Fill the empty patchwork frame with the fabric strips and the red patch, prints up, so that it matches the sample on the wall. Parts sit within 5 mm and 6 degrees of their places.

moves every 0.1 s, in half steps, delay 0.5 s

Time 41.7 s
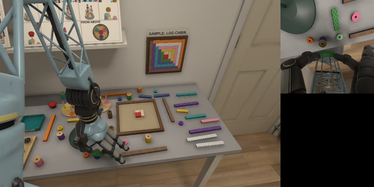C539 R461650344503599486599496491039t500468658i530616665m500530661r470613666e448467335

R562508612502486498500
R554510615502488498500
R546512615502490498500
R542518610502490500500e528550540
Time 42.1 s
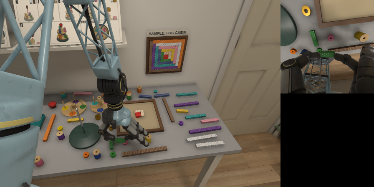C539 R480651364505599486600495501039t500468658i530614666m500530661r470616665e459472339

R535524588502490500500e528550536
R525530555e518544529
R512526529502498498500e511530519
Re504512508
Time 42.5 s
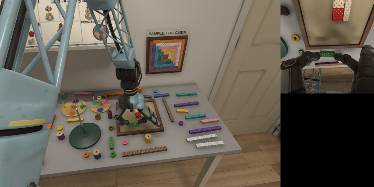C539 R491653388507599486599495510039t500468658i530614666m500530661r470619662e464481347

hold
R498500498
hold
hold
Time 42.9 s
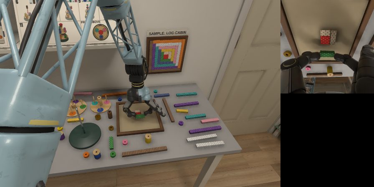C539 R496659399507599487599495514039t500468658i530614666m500530661r470619662e469490354

R498504500496498502500
R498512502494498502500
R500520504
R500522502498500500500
